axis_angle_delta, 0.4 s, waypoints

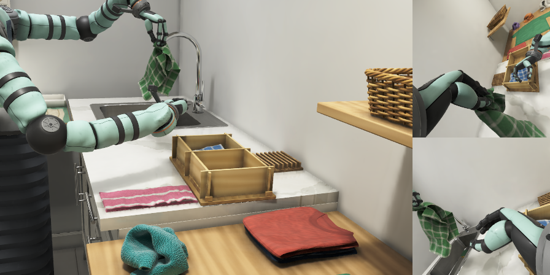R 521 -155 176, -11 99 -3, 99 11 0, 24, tips 13 21 105, 18 57 106, 3 58 105. L 524 -1 343, 14 -15 -98, -69 69 -21, 0, tips 13 -30 106, 20 -41 105, 4 -43 107. Base. Camera 167 -1450 443, 33 90 -27, 94 -34 3

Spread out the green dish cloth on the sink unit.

right position: 0.0 0.7 0.0; rotation: 0.01 0.03 1.00 1.3; gripper: 2.5; thumb: 0.0 -0.1 0.0; index: 0.0 0.1 0.0; middle: 0.0 0.0 0.0
left position: 0.0 0.0 0.0; rotation: 0.04 0.07 -1.00 1.0; thumb: 0.1 -1.7 -0.6; index: -0.3 0.9 -0.4; middle: 0.0 0.8 -0.4
base: 0.0 0.0 0.0
